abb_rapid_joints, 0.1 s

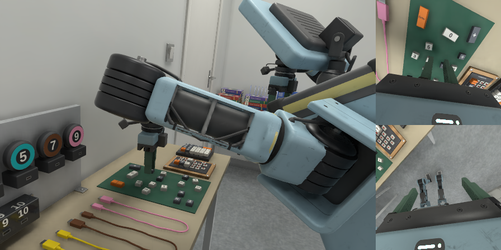R joints 152 43 -81 129 -55 98 -90, 330 -155 233, 0 0 -100, 0 -100 0, 110. L joints 145 44 -118 103 -77 75 86, 525 240 50, 0 -1 -100, 54 -84 1, 25. Torso joints 318. Base. Camera -35 717 398, 64 -72 -27, -73 -68 10
T_ROB_R: MoveAbsJ [152.4,43.1,-81.0,128.7,-54.7,98.0,-90.0], vmax, fine, tool0;
T_ROB_R: g_MoveTo 110.0;
T_ROB_L: MoveAbsJ [144.7,43.9,-117.7,102.8,-76.9,74.8,86.1], vmax, fine, tool0;
T_ROB_L: g_MoveTo 25.0;
Set_torso [317.5];
Set_base [0.0,0.0,0.0];

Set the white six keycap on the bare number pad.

T_ROB_L: MoveAbsJ [144.0,47.3,-118.6,102.2,-78.4,75.0,83.8], vmax, fine, tool0;
